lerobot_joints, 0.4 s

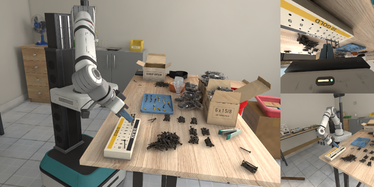R joints 44 45 79 41 76 -125, 585 -306 76, 29 61 -74, -90 43 1, 2. Torso joints 339. Base. Camera 969 -876 412, -48 81 -33, 85 52 4
{"j1.pos": 43.7, "j2.pos": 45.0, "j3.pos": 78.7, "j4.pos": 41.0, "j5.pos": 76.5, "j6.pos": -125.3, "grip.pos": 2, "t1.pos": 339.3, "forward.pos": 0.0, "left.pos": 0.0, "turn_left.pos": 0.0}

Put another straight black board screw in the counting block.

{"j1.pos": 43.7, "j2.pos": 45.8, "j3.pos": 79.1, "j4.pos": 41.2, "j5.pos": 75.5, "j6.pos": -126.1, "grip.pos": 0, "t1.pos": 339.3, "forward.pos": -0.2, "left.pos": 0.0, "turn_left.pos": 0.0}
